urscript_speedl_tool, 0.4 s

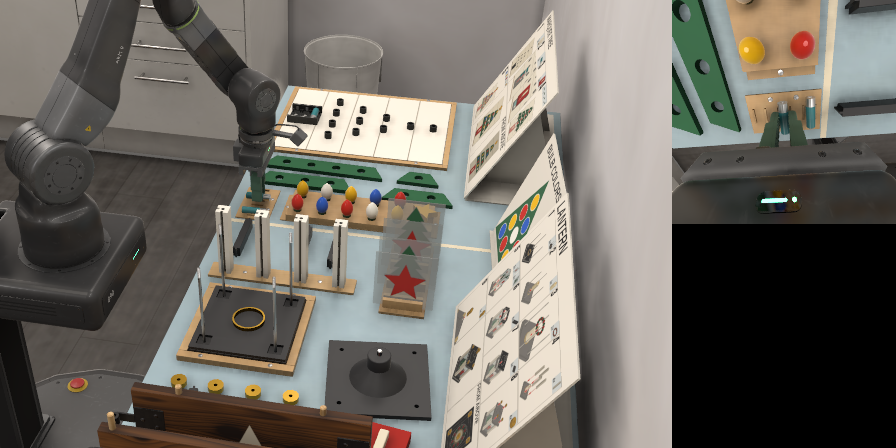R -134 1012 1555, 0 100 0, -18 0 -98, 13. Base. Camera 1041, 1 57 82, 100 -2 0

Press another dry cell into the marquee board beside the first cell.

speedl(in_tool([-0.003, -0.135, -0.097, 0.00, 0.02, 0.59]), a=5)
rq_move(255)
set_base([0.000, 0.000, 0.000])
